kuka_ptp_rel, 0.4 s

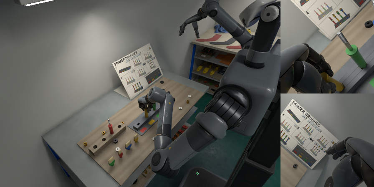R joints 6 76 31 128 79 -97 31, 464 -393 427, 0 0 -100, 100 0 0, 96, tips 17 -13 122, 29 106 123, 6 107 125, -18 107 121. L joints 23 40 -51 121 13 -75 50, 506 63 104, 2 1 -100, -96 29 -1, 12, tips 18 -32 123, 25 -60 124, 6 -62 124, -14 -42 56. Torso joints 750. Camera 38 711 875, 48 -61 -63, -81 -58 -6

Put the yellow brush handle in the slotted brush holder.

R: PTP_REL {A1 -0.08, A2 -0.09, A3 0.21, A4 0.10, A5 0.02, A6 -0.12, A7 -0.01}
L: PTP_REL {A1 -0.18, A2 0.02, A3 -0.11, A4 0.05, A5 -0.25, A6 0.10, A7 0.08}
L: GRIP(18.8)
L: SET_thumb({thumb_x 0.3, thumb_y 6.2, thumb_z 0.6})
L: SET_index({index_x 0.1, index_y -5.2, index_z 0.1})
L: SET_middle({middle_x 0.0, middle_y -6.2, middle_z 0.2})
